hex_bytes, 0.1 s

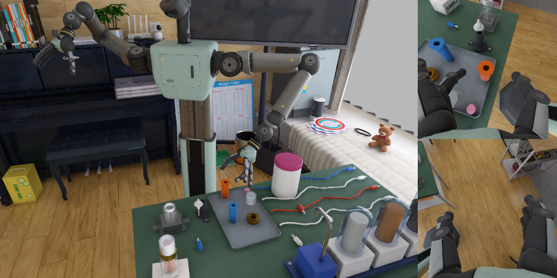R -671 293 1189, -21 73 -65, -97 -24 4, 126, tips 0 -75 145, 23 74 147, 0 74 147, -23 74 147. L 88 714 976, -65 64 -42, -55 0 84, 86, tips 0 56 145, 23 -103 129, 0 -48 147, -23 -103 129. Base. Camera 838, -1 48 87, 100 1 0

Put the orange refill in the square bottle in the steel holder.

7FD8038008008008000008008008008008008008008008008008008007F980380880080080072D8007DC808800800800800828800800800800800800800
